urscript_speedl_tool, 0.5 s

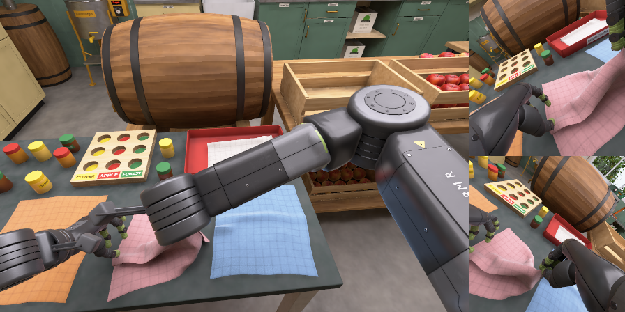R -104 441 262, -3 100 0, -12 0 99, 0, tips 13 44 122, 23 51 126, 5 46 125, -13 47 122, -28 49 109. L -270 526 241, 24 97 2, 8 0 -100, 51, tips 14 -30 124, 21 -71 126, 4 -120 123, -13 -52 120, -28 -83 109. Base. Head -3 42. Camera 573, 0 70 72, 100 0 0

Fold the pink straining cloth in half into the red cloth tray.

speedl(in_tool([0.000, 0.000, 0.000, 0.00, 0.00, 0.00]), a=5) # right
rq_move(255) # right
set_thumb([0.000, 0.000, 0.000]) # right
set_index([0.000, 0.000, 0.000]) # right
set_middle([0.000, 0.000, 0.000]) # right
set_ring([0.000, 0.000, 0.000]) # right
set_little([0.000, 0.000, 0.000]) # right
speedl(in_tool([0.015, 0.014, 0.031, 0.01, 0.08, 0.00]), a=5) # left
rq_move(120) # left
set_thumb([0.000, 0.000, 0.000]) # left
set_index([0.000, 0.000, 0.000]) # left
set_middle([0.000, 0.000, 0.000]) # left
set_ring([0.000, 0.000, 0.000]) # left
set_little([0.000, 0.000, 0.000]) # left
set_base([0.000, 0.000, 0.000])
set_head([0.00, 0.00])
